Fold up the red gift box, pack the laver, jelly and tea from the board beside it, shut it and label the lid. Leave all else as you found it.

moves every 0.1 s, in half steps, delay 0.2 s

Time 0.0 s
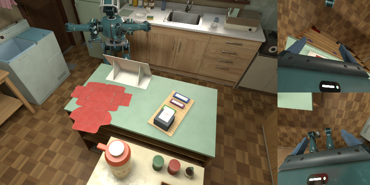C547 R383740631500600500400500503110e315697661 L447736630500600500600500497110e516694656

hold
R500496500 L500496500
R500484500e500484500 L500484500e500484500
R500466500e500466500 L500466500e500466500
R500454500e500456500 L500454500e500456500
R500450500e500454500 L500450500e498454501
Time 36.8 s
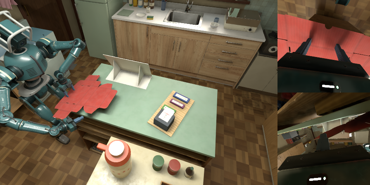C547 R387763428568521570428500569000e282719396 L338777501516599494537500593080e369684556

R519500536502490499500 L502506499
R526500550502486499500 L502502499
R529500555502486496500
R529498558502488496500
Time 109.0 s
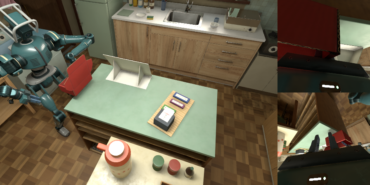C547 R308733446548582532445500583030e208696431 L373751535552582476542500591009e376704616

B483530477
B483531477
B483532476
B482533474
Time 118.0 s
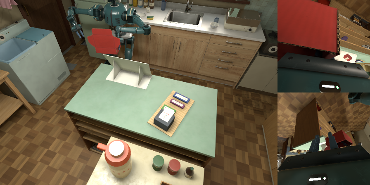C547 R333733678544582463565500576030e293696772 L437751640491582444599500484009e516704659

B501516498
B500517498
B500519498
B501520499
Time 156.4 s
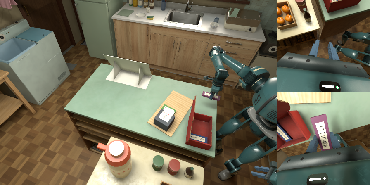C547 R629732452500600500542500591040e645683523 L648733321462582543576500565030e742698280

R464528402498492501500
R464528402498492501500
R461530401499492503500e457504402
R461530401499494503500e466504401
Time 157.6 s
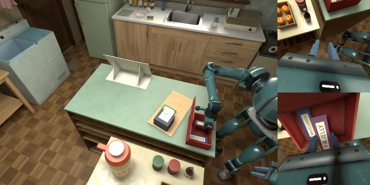C547 R607749400500600501529499596040e621686473 L648733321462582543576500565030e742698280

hold
R496504501
R491510501
R486520500500502500500
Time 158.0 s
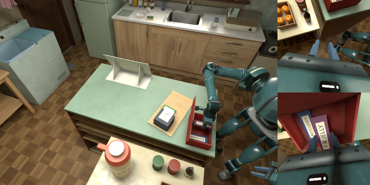C547 R606750400500600500529500596040e621686474 L648733321462582543576500565030e742698280

R481528500
R487540502500502500500
R493548500
R494552502
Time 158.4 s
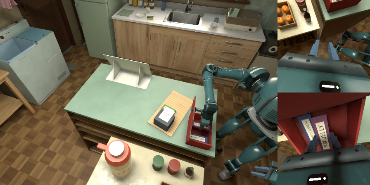C547 R603755401500600501530500595040e620689473 L648733321462582543576500566030e742698280

R492550503
R492546503
R491538501
R494528502
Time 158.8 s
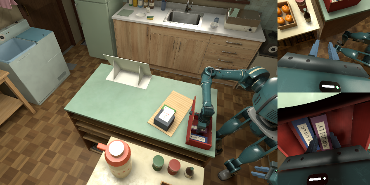C547 R601765401500600501531499595040e620694472 L648733321462582543576500565030e742698280

R498520501
hold
R500502500
hold
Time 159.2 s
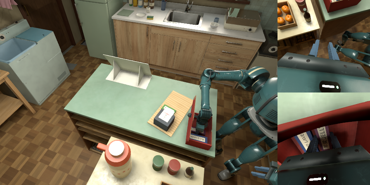C547 R600772401500600500531500595040e620698472 L648733321462582543576500565030e742698280

hold
hold
R500500500500500500510
R500500500500500500508
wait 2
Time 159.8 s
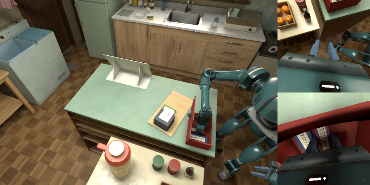C547 R600772401500600500531500595044e620698472 L648733321462582543576500565030e742698280

R500496500
R500484500
R500468500
R502442499
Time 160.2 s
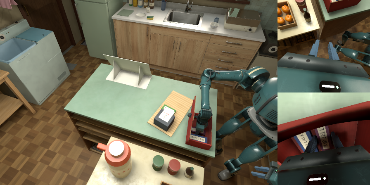C547 R600771401500600500531500595048e620698472 L648733321462582543576500565030e742698280

R506420498e504452509
R524414496
R543418500
R549438530
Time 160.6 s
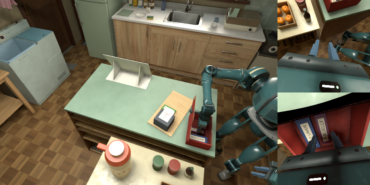C547 R601757401500600500531500595048e620692473 L648733321462582543576500565030e742698280

R541458566
R537472593499502498500
R534478602
R534480607
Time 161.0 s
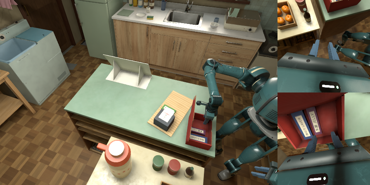C547 R611745410499600500531500595048e622684482 L648733321462582543576500565030e742698280

R533480608
R527480607501504497500
R517482606501506497500e562506591
R503486603502510499500e566510586
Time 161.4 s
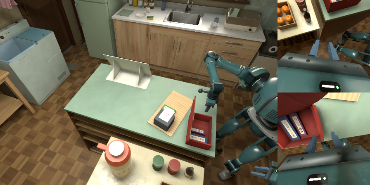C547 R617741430499600499531501595048e631684505 L648733321462582543576500565030e742698280

R489488603502516499500e567516576
R469490602502522499500
R456492596500526500500
R442496583500526500500
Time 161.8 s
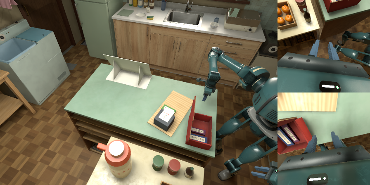C547 R618737456500600500541500591048e645686523 L648733321462582543576500565030e742698280

R433498568502522499500
R420502546503516501500
R410504523501512502500
R402506500e450486457
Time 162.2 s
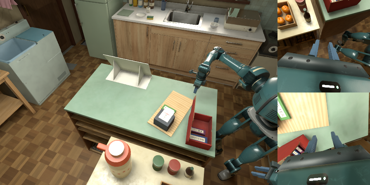C547 R605736473500600500556500583048e653690530 L648733321462582543576500565030e742698280

R395508483501500502500e436482439
R392510471501496502500e434484429
R392514463501496502500
R400518451
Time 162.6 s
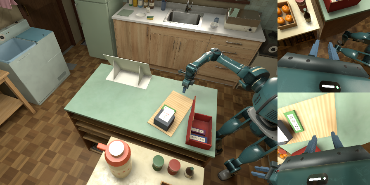C547 R584737472501600500559500581048e643687522 L648733321462582543576500566030e742698280

R413524437502500503510
R427530426502502503500
R440530424501504504519
R456526438
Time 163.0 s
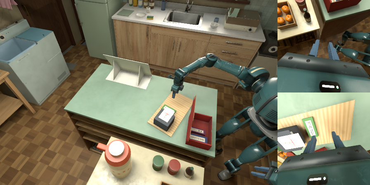C547 R564742461501600500558499581056e629687503 L648733321462582543576500566030e742698280

R471516457499502503509
R487508477
hold
hold
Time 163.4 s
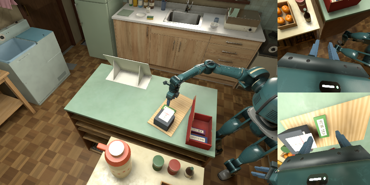C547 R556747450500600500560500580075e623690487 L648733321462582543576500565030e742698280

hold
hold
R481502510
R464504521500498500494
R469508518
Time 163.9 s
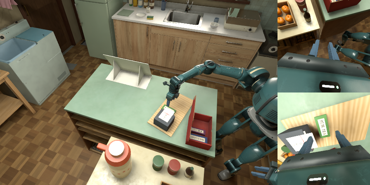C547 R556747450500600500560500580075e622690486 L648733321462582543576500565030e742698280

R482516509
R492534506
R497552502
R498562501
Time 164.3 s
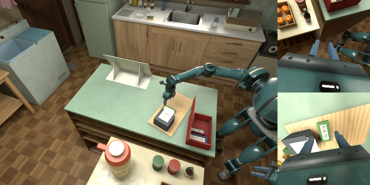C547 R550749453500600500559500580069e621692480 L648733321462582543576500565030e742698280

R500564500
R500560500
R499550498
R500536500
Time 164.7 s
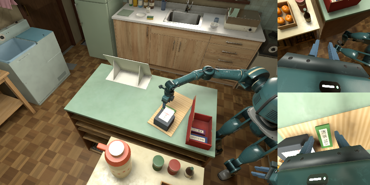C547 R550762454500600500559500580069e621699479 L648733321462582543576500565030e742698280

R500524500
R500512500
hold
hold
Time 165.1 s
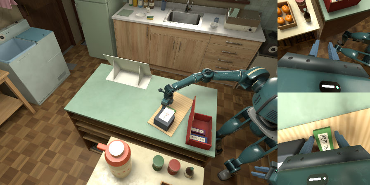C547 R550770454500600500560500580069e620703477 L648733321462582543576500565030e742698280

R500500500500500500494
hold
R500500500500500500494
hold
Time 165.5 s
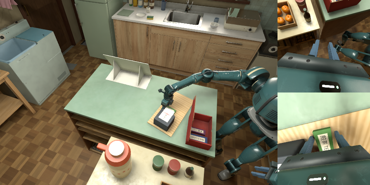C547 R550771454500600500560500580065e620703477 L648733321462582543576500565030e742698280

R500500500500500500494
hold
R500500500500500500494
hold
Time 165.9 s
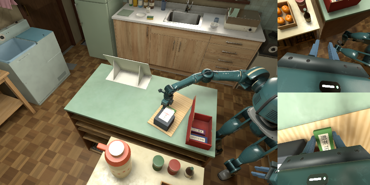C547 R550771454500600500559500580055e620703477 L648733321462582543576500565030e742698280

hold
R500500500500500500504
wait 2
R501488502
R502472503
R506452508
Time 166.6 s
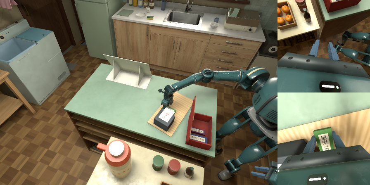C547 R550771454500600500559500580054e620703477 L648733321462582543576500565030e742698280

R510436512
R516424521
R524424530
R536436548499498498500e524460573
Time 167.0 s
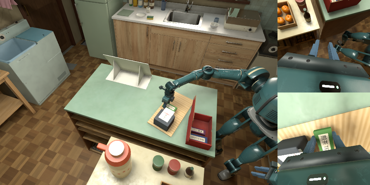C547 R551761455500600500559500580054e621698482 L648733321462582543576500565030e742698280

R551452562499496498500e535466589
R567464569501494497500
R580474562501494497500
R592484542
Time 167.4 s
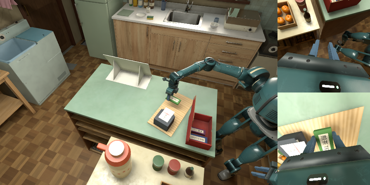C547 R558747465499600500558500581054e627690498 L648733321462582543576500565030e742697280

R604490523499498498500
R613492507
R614494499498498497500
R613496490499496496500
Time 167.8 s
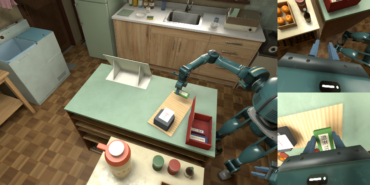C547 R578742474499600500556500583054e639689518 L648733321462582543576500565030e742697280

R612496484501492497500
R608496472499488498500
R603498456499484498500
R587500440501482497500e494490494
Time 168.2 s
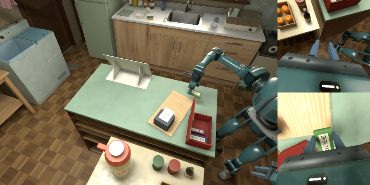C547 R602741473499600501553500585054e651691529 L648733321462582543576500565030e742697280

R568502429501482497500e472484480
R539506417501484497500e447478456
R507510409499486498500e433476439
R478512402499490498500
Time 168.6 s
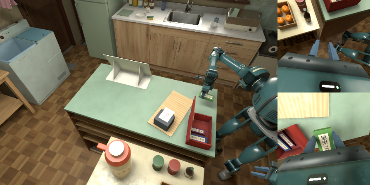C547 R620741461499600501542500591054e651690529 L648733321462582543576500565030e742698280

R462512398499494498500
R454512398498496501500
R454512398498496501500
R451514400498494501500
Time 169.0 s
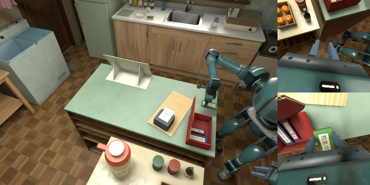C547 R617743440500600501534499594054e636685513 L648733321462582543576500566030e742698280

R452516412e463502412
R459520448499498503500e480502444
R467522483499498503500
R481514500
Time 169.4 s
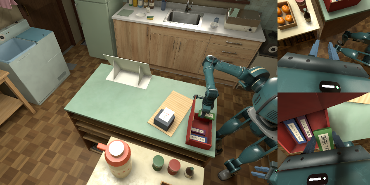C547 R608746419501600500531499595054e625685492 L648733321462582543576500566030e742698280

hold
hold
hold
R499510498
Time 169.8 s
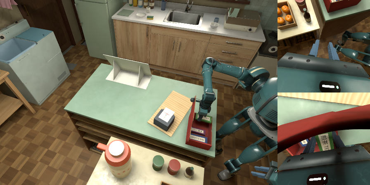C547 R603749417500600500531500595054e624686489 L648733321462582543576500565030e742698280

R498520497
R499536496
R501548497
R497556499
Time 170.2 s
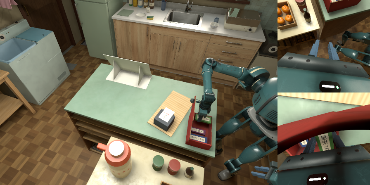C547 R603752417500600500531500595054e623687489 L648733321462582543576500565030e742698280

R497560502
R494556502
R494548502
R497534502
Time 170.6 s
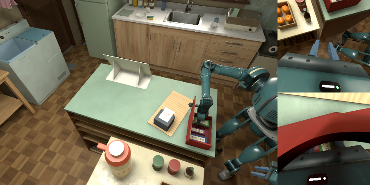C547 R603763416500600500531500595054e623693488 L648733321462582543576500565030e742698280

R498524501
R500512500
hold
hold
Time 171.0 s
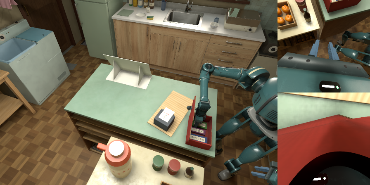C547 R602771417499600500531500595054e622697487 L648733321462582543576500565030e742698280

hold
R500506500500500500510
R500506500500500500508
R500502500
hold
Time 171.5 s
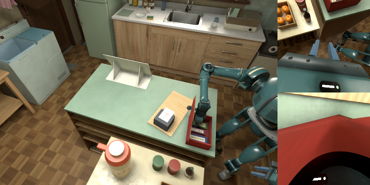C547 R602771417499600500531500595054e622697487 L648733321462582543576500565030e742698280

R500496500
R500484500
R502470499
R509446496
